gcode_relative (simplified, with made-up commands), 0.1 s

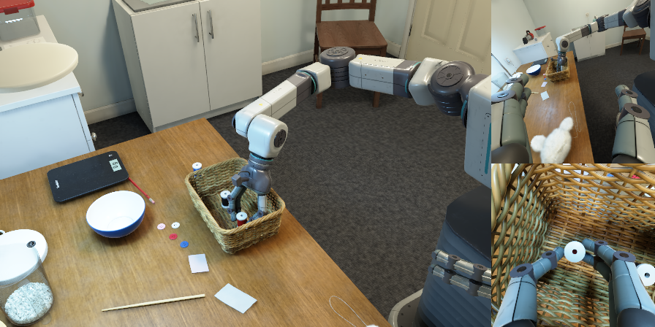R 637 -382 39, 41 15 -90, 34 -94 0, 25, tips 0 -21 146, 12 21 147, -12 20 147. L 491 117 310, 0 -96 -26, -95 8 -29, 126, tips 0 75 145, 12 -74 147, -12 -74 147. Camera 985 351 847, -35 -71 -61, -88 47 -4

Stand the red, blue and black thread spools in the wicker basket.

T1 G91 G1 X0.0 Y0.0 Z0.0 A0.0 B0.0 C0.0 S33.3
